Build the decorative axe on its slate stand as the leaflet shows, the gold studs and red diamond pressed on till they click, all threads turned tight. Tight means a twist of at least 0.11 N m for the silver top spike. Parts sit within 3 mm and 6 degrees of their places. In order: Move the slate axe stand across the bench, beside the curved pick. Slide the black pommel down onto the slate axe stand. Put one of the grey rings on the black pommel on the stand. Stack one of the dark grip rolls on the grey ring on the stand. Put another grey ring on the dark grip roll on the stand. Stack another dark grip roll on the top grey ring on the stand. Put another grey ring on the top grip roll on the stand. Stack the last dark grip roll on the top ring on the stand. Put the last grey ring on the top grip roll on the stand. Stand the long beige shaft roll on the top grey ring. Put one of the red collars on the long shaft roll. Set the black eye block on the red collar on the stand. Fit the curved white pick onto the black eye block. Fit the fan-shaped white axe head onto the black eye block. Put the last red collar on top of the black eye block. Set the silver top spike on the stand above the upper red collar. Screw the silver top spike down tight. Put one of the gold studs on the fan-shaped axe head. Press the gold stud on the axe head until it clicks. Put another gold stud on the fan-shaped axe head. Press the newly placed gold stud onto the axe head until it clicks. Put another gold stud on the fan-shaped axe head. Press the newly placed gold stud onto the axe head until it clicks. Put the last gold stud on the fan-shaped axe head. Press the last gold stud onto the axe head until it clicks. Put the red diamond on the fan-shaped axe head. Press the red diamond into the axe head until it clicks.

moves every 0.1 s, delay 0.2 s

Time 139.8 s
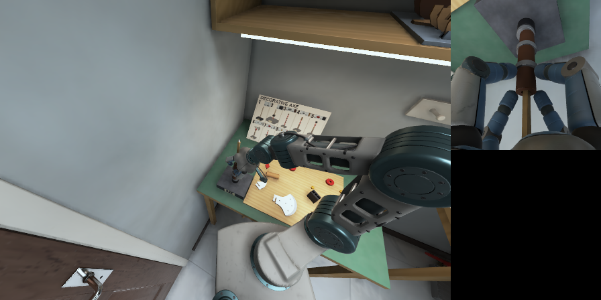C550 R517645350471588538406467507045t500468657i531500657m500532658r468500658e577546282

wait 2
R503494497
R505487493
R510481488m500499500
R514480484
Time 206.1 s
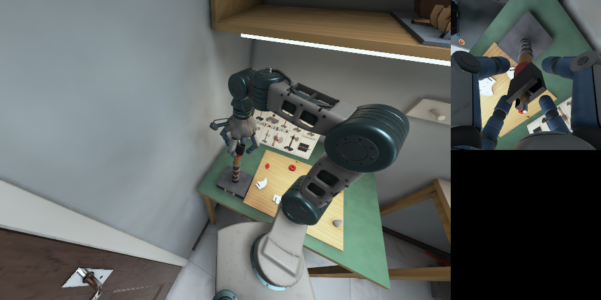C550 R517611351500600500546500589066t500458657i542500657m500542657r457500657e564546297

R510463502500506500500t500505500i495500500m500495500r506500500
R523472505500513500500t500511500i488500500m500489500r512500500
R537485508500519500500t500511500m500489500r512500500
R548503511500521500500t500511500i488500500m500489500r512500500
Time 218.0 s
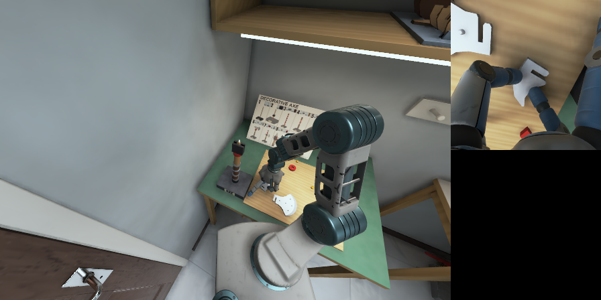C550 R559684345501600500449500586020t500480656i613500647m500519656r387500647e569555312

R500500500i497500502r507500504
hold
R500497500i499500501r502500501
R500494500r503500502
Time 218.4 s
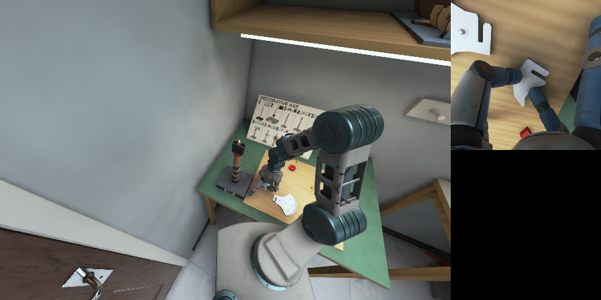C550 R559683345501600500449500586020t500480656i608500651m500518656r395500653e569555312

R501491501r504500502
R503488502i501500499r503500501
R507487505r501500500
R513487508r502500501
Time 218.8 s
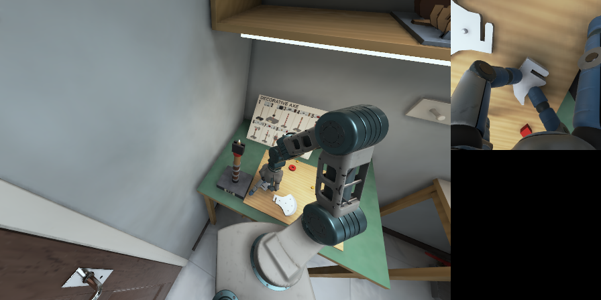C550 R559681345500600500449500586020t500480656i607500652m500518655r399500655e570553309

R519489512r503500501
R525493516i501500499
R529497519
R532499521
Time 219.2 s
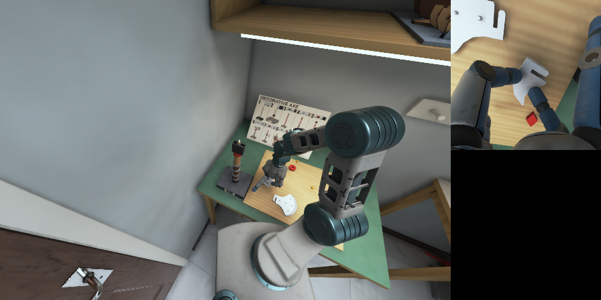C550 R565676349500600501449500586020t500480656i608500651m500518655r402500655e575552307

R534499522e515509510
R534500522e516510509
R534500521
R533500521
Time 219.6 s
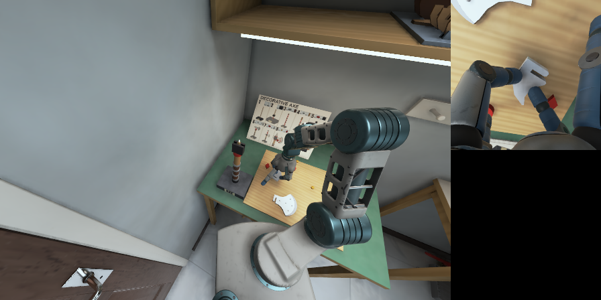C550 R579675357500600500449500586019t500480656i609500650m500518655r403500656e581556311

R533500522500500500500
R533500522
R531500520
R526500517
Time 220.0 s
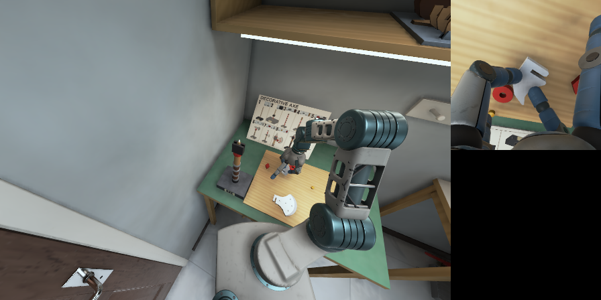C550 R593675366500600500449500586019t500480656i609500650m500518655r403500656e588560316

R521500514
R516500511
R510500507
hold
